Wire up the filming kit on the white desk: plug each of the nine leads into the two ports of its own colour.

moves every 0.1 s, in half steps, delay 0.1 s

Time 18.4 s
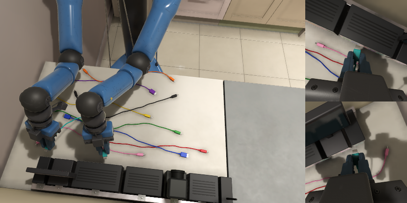C566 R409691287487591460405500532015e418683376 L459691282506590458401501488014e489676369

R481566504500472500500 L420568509500526502500
R488570503500480500500 L445568506500520500500
R494564501500490500500 L473564503498512500500
R500546502500494500500 L492548503
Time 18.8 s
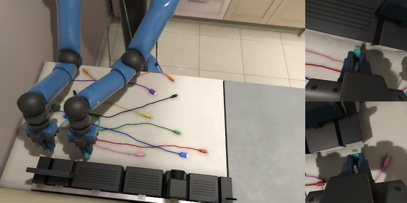C566 R405705287495591458401501512015e414690382 L442705284497591458400500507014e484677373

R502528502 L500530502500502502500
R502512500 L502512500
R500502500
hold
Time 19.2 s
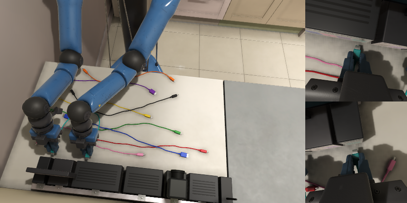C566 R405713287496591458400501510015e414693385 L441713285495590457400500510014e485680375

hold
hold
hold
L500498502
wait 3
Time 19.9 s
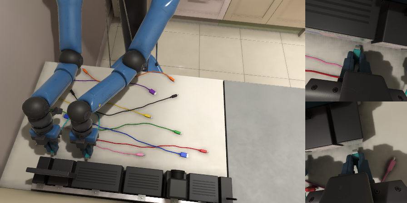C566 R405713287496591458400501510015e414693384 L441713285495590457400500510014e485680375

R499500492 L499500492
R498500484 L498500486
R498498484 L498498486
R499498488 L497498488
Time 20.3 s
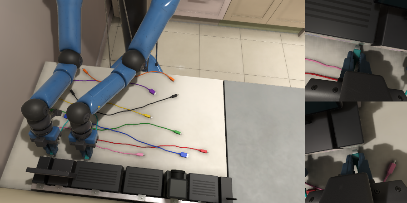C566 R405713285496591458400501510015e413691383 L440713283496590457400500510014e485678374

R499500490 L499498490
R499498490500500502500 L499498490
R500496486 L499498488
R500496486 L498500486
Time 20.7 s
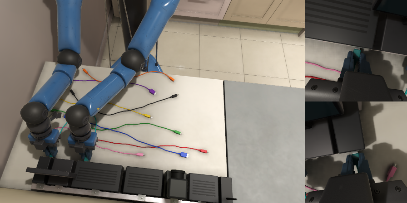C566 R405713283496591459400500510015e413689381 L440713281496591458400500510014e484675372

R499496490 L499500490498500500500
hold
hold
hold
R499496490 L499500488
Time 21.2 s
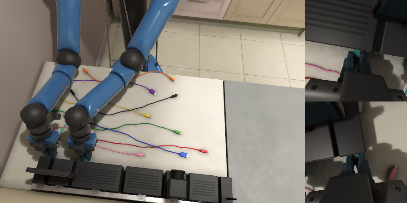C566 R405713282496591459400500510015e413688380 L440713280496591458400500510014e484674371

R498496484 L498500482
R498496480 L497500475
R497496473 L497500471
R497496473 L497500470
